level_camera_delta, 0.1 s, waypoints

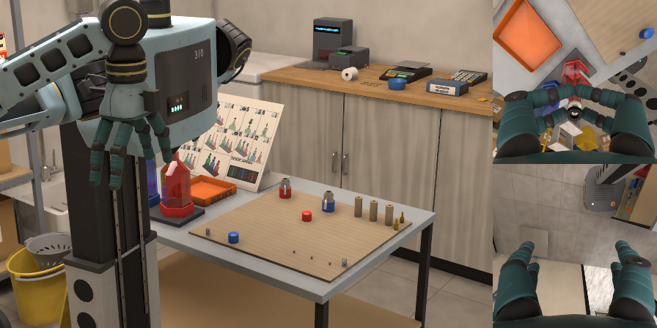R -177 354 1007, 0 100 0, 48 0 88, 112, tips 19 -66 131, 19 66 131, -19 66 131, -19 -66 131. L -178 614 1928, -5 100 -1, 21 0 -98, 0, tips 19 6 109, 19 -7 108, -19 -17 108, -19 16 108. Base. Camera 839, 0 33 94, 100 1 0

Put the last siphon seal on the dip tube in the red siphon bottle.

R500500500i500500500m500500500r500500500 L479507495499500499501t500499499i500501499m500502499r500498499 B500500500
